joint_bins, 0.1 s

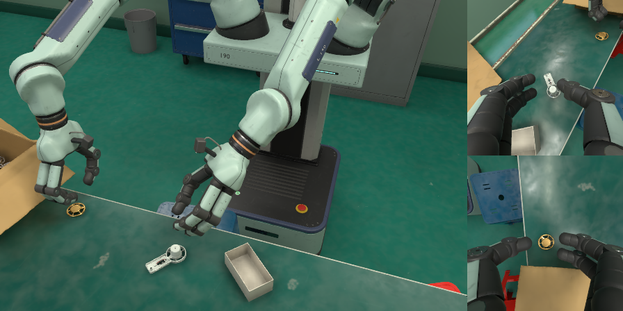R joints 2 67 -24 46 -8 72 -31, 798 -326 71, 9 13 -99, 99 -9 8, 45, tips 0 -35 164, 15 33 160, -15 32 160. L joints -17 62 -12 78 72 18 -33, 833 -40 122, 55 -48 -68, -77 -60 -19, 39, tips 0 34 177, 15 -27 178, -15 -27 178. Torso joints 497. Camera 1340 233 772, -72 -24 -65, -32 95 0

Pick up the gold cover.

127 137 123 115 121 136 128 84 128 128 128 128 128 128 128 128 128 114 139 108 119 117 133 154 59 128 129 130 128 124 129 128 124 129 128
